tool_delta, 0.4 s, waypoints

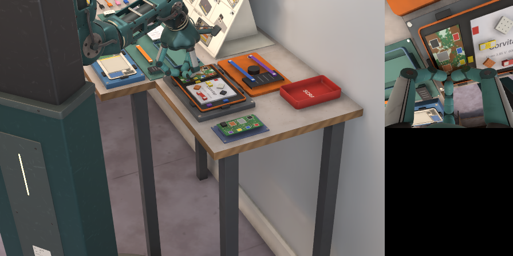R -58 815 1454, 0 100 0, -39 0 -92, 12, tips 0 -14 135, 12 7 136, -13 7 136. Base. Camera 836, -2 56 83, 100 4 0

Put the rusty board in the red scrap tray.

R504500484500500500488t500504498i492495495m509495494 B500500500
